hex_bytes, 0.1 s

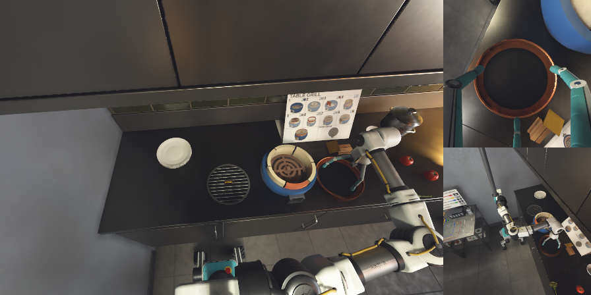R 613 869 425, -1 100 -1, -12 1 99, 168, tips 0 -91 200, 78 46 200, -78 45 200. Base. Head -6 56. Camera 1853, -1 83 56, 100 1 0

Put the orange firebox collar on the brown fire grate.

8027FF8098008008000A6800800800800800800800800800800800800800800
